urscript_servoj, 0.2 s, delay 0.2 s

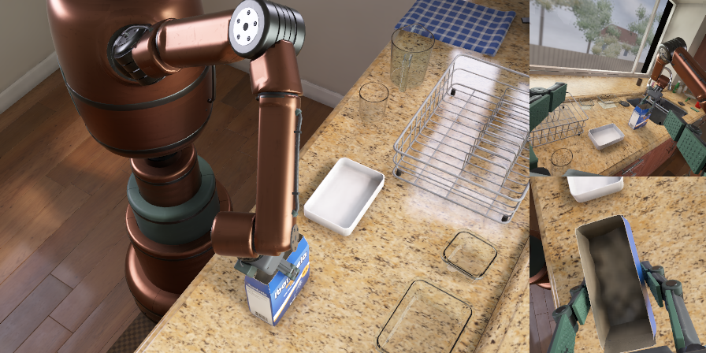R joints 121 61 127 94 -119 -72 23, 252 -649 140, 27 27 -92, 71 -70 0, 71. L joints 49 38 -1 105 -68 70 -28, 497 50 496, 8 -99 -7, -100 -8 3, 138. Torso joints 481. Camera 171 -1299 1235, 7 63 -77, 98 -19 -6
servoj([2.1174, 1.0674, 2.2231, 1.6351, -2.0740, -1.2504, 0.4026]) # right
rq_move(125) # right
servoj([0.8540, 0.6587, -0.0245, 1.8351, -1.1900, 1.2143, -0.4820]) # left
rq_move(0) # left
set_torso([0.481])

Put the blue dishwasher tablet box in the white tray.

servoj([2.1742, 1.0002, 2.1580, 1.6701, -2.0813, -1.2961, 0.4302]) # right
rq_move(148) # right
servoj([0.8515, 0.6598, -0.0210, 1.8349, -1.1869, 1.2161, -0.4840]) # left
